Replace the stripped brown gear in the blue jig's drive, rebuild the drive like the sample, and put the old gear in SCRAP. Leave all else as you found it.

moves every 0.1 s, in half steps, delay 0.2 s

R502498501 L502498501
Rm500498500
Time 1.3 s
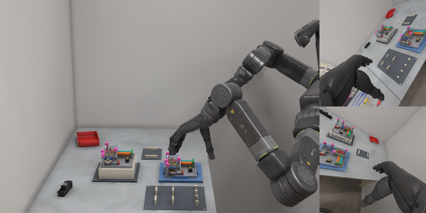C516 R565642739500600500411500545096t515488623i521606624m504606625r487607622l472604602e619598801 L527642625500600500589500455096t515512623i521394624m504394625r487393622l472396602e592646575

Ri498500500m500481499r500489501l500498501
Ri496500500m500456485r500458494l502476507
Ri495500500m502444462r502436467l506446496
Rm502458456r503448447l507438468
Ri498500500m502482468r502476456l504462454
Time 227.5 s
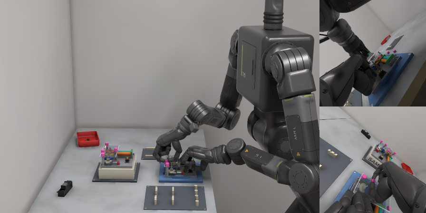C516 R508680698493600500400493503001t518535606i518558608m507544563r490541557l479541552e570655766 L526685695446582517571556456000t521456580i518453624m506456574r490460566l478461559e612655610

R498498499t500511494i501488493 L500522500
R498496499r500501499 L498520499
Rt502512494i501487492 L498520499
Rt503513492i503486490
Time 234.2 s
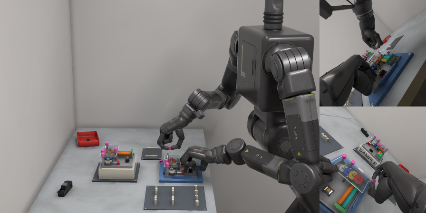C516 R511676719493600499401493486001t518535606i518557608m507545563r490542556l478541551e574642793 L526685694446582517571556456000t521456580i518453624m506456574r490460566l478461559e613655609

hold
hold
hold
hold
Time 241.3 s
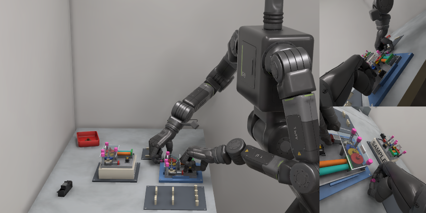C516 R504693729494600496419493441002t517534607i518559608m506543574r490540566l478539559e568625808 L526685695446582517571556456000t521456580i518452625m506456574r490460566l478461559e613655610

R498488499t501511494i502489494m500500497r500500497l501500497
R498476499t501513494i501488494m500500497r500500497
R499468497m500500497r500500497l500500498
R499474497i502487493m500500497r500500497l500500498
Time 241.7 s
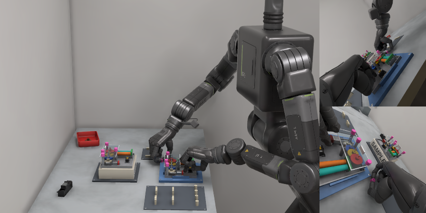C516 R504692730494600496419493441000t518535605i521558607m506543571r490540563l479539557e568625809 L526685695446582517571556456000t521456580i518452625m506456574r490460566l478461559e613655610

Rt502513493m500500497r500500497l500501498
hold
Rm500500497r500501497l500501498
hold
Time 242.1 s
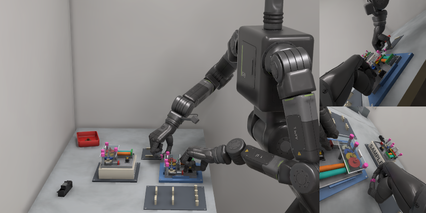C516 R504688730494600496419493441001t518535606i519558608m506543567r490540559l479540554e567623810 L526685695446582517571556456000t521456580i518452625m506456574r490460566l478461559e613655610

R499490497498496499500
R501474494498488499500m500501498r499501499l500501498
R508454481500478500500
R520438463500468500500
R532436440500462500500r500502499
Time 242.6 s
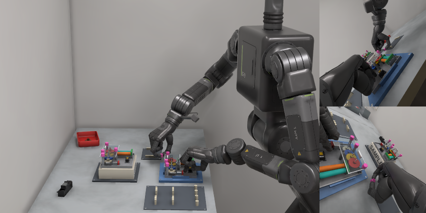C516 R504686729494600495421493439001t518535606i519558608m506544564r490541557l478541552e566621811 L526685695446582517571556456000t521456580i518452625m506456574r490460566l478461559e613655610

R544450421501460498500
R548472413501460498500
R549490411500460500500
R543506423500464500500
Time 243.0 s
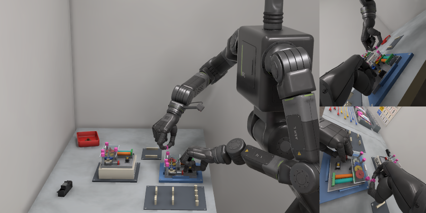C516 R510675719495600494438493422001t518535606i519558608m506544563r490543556l478542551e560618811 L526685695446582517571556456000t521456580i518452625m506456574r490460566l478461559e613655610

R531520446498472499500
R516524470501482498500
R507518488500490500500
R500510496
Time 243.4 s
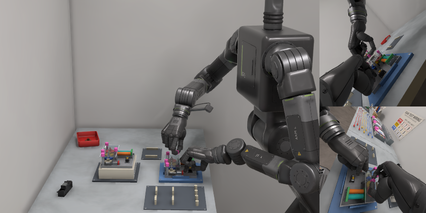C516 R518675704497600494459493409001t518535606i519558608m506544563r490543556l478542551e554626803 L526685695446582517571556456000t521456580i518452625m506456574r490460566l478461559e613655610

R498504499498500499500
hold
hold
hold
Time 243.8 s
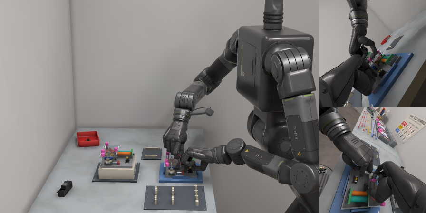C516 R519678703497600493463493407001t518535606i519558608m506544563r490543556l478542551e554627802 L526685695446582517571556456000t521456580i518452625m506456574r490460566l478461559e613655610

R498502499
R498504499
R498506499
R499506497
R499508497
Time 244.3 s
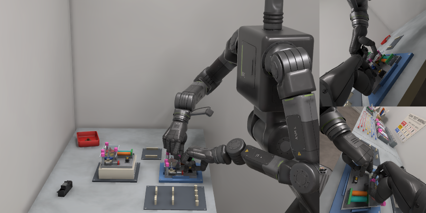C516 R519678703497600493463493408001t518535606i519558608m506544563r490543556l478542551e554627802 L526685695446582517571556456000t521456580i518452625m506456574r490460566l478461559e613655610

R499508497
R498510499
R498510499
R498512499
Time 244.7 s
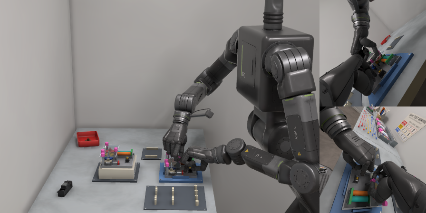C516 R519680703497600493463493408001t518535606i519558608m506544563r490543556l478542551e554627802 L526685695446582517571556456000t521456580i518452625m506456574r490460566l478461559e613655610

R498514499
R498514499
Rt502513495m500501500
R498500499
hold
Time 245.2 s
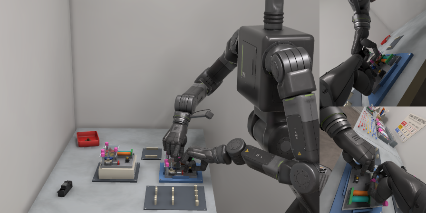C516 R519680703497600492463492408001t518535605i519557607m506544563r490543556l478542551e555628802 L526685695446582517571556456000t521456580i518452625m506456574r490460566l478461559e613655610

hold
hold
hold
hold
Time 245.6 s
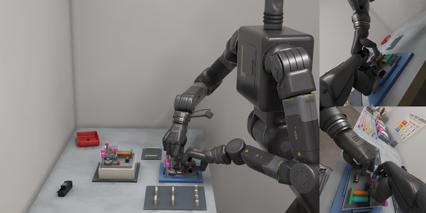C516 R519680703497600493463493408002t518535606i519557608m506545563r490543556l478542551e554627802 L526685695446582517571556456000t521456580i518452625m506456574r490460566l478461559e613655610

L498510499
R498500499 L499520497
R498498499 L499524497
R498496499 L499520497
L498520499
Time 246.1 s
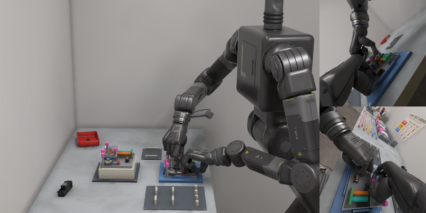C516 R519680703497600493463493408001t518535606i519557608m506545563r490543556l478542551e555627802 L526687695445582518570556457000t521456580i518452625m506456574r490460566l478461559e614655611

R499496497 Li500502499
hold
hold
Rt503513492i503487491 Li500501500
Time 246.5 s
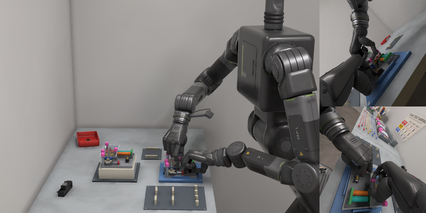C516 R519680703497600493463493408001t517535607i519557608m506545563r490543556l478542551e554627802 L526687695445581518570557457000t521456580i517450625m506456574r490460566l478461559e615655611

Rt501507497i501493496 Li499500500
R498500499t501500500i501500500 Li500501500
Rt500499500i500501500 L495508497i501505498
R498502499t500498500i500502500 L496490498
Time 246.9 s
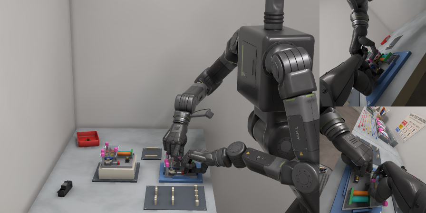C516 R519680703497600493463493408002t517535607i518557608m506545563r490543556l478542551e554627802 L527687695445581518570557457000t521456580i517450625m506456574r490460566l478461559e615655611

R498498499t500498500i500502499 L496472498i501506498
R498492499t500497501i500503500 L498456499
R498484499t500495500i500504500 L506448489i500501500
R498478499t500498500m500499503r500499502l500499501 L517440473i500498501e498486461
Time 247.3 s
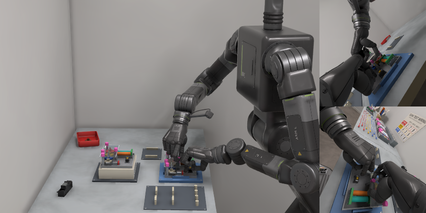C516 R519680703498600493463493408005t517532607i519560608m506545563r490543556l478542551e555628802 L526684695446582517571556457000t521456580i518454624m506456574r490460566l478461559e614655610

R498468499503504499500t500497500i499505500m500499506r500496503l501498505 L526438446
R495452502503510499500t499493500i498509500r500499505l500499504 L530442421i500498501
R485438508500518500500t499487500i498514499m500500506r500499503l501498504 L529456402
R473430522500526500500t497487505i498516506m500500505r500501505l500499504 L526468391
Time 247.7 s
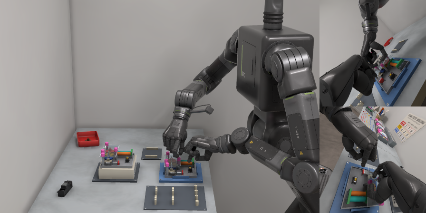C516 R519676703498600493462493408010t517529607i518564608m506544566r490542557l478541552e554626802 L529673690446582517571556456000t521456580i518453624m506456574r490460566l478461559e614652603

R462436534500532500500t497485512i498517515m500499505r500499505l501499504 L519478390e528418395
R456452540500532500500t499484516i499517516 L513486394e525412402
R459470535500530500500t503480512i500517510r500500502 L506492411e519422426
R467482528500524500500t503482505i500514502r500500501l500500501 L502498433e515442449
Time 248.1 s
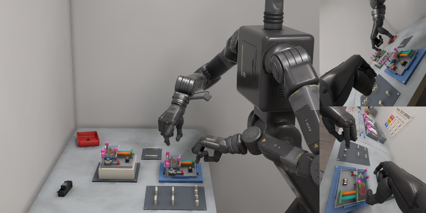C516 R514662708496600494445493417038t514512616i515586619m506544573r490540564l479539558e553622805 L535666667446582518571556456000t521456580i518452625m506456574r490460566l478461559e620639583

R479490518500516500500t501487500i501510499r500500501 L498500461
Rt498492498i500505498 L498500483
Rt498496499
Ri500502499
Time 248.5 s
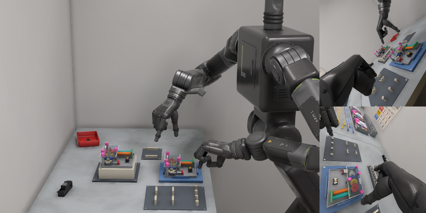C516 R508659713495600494433493426067t517491624i515603625m506543574r490540566l479539560e554620807 L536665655446582518571556456000t521456580i518452625m506456574r490460566l478461559e623627572

hold
hold
L498500499
hold
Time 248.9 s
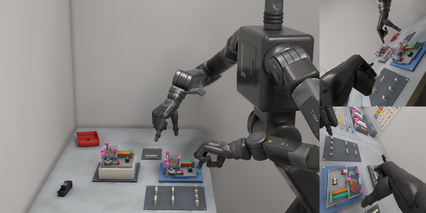C516 R508659713495600494433493426070t515488623i515601625m506543574r490540566l479539560e554620807 L536665655446582517571556456000t521456580i518452625m506456574r490460566l478461559e623626571

hold
hold
hold
hold
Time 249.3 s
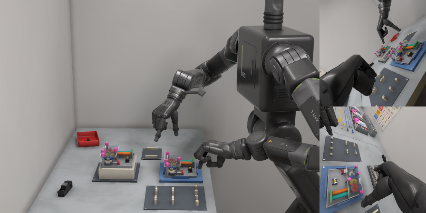C516 R508659713495600494434493426070t515488623i515601625m506543574r490540566l479539560e554620807 L536665655446582517571556457000t521456580i518452625m506456574r490460566l478461559e623626571

done
